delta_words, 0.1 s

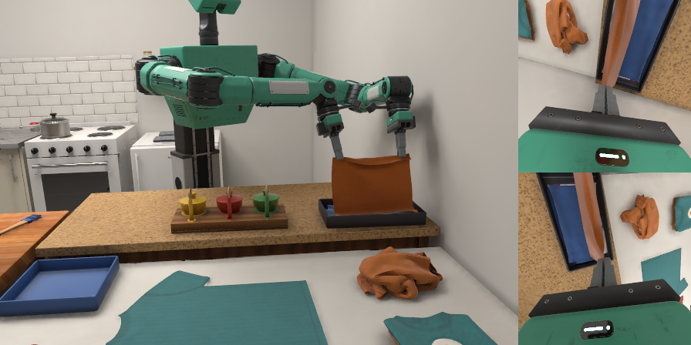R 236 300 1346, 20 92 -33, 2 -34 -94, 2. L 429 299 1355, 1 94 -34, -2 34 94, 2. Base. Camera 503, -1 25 97, 100 3 0

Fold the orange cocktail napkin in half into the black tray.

R left 1 down 17 away 16 tipaway 2 close 2 L left 1 down 17 away 17 tipaway 2 close 2 B500500500
